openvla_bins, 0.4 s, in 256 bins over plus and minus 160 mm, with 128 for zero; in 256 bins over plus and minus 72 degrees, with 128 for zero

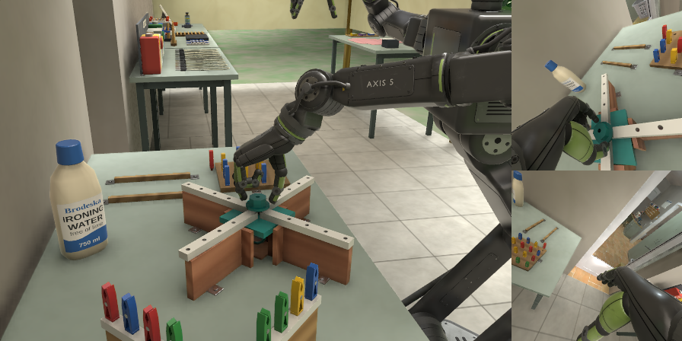R 175 -466 1366, 0 93 37, -100 0 1, 96, tips 15 -12 123, 21 106 124, 4 106 125, -13 107 122, -28 104 102. L 4 45 824, 0 93 37, 97 9 -22, 24, tips 16 -20 124, 15 -74 125, 7 -43 74, -10 -41 66, -21 -39 60. Base. Camera 464, 0 -93 -38

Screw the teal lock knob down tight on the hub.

128 128 128 128 128 128 255 128 128 128 128 128 128 128 128 128 128 128 128 128 128 128 127 128 129 129 66 103 63 128 128 128 128 128 128 128 128 128 128 128 128 128 128 128 128 128 128
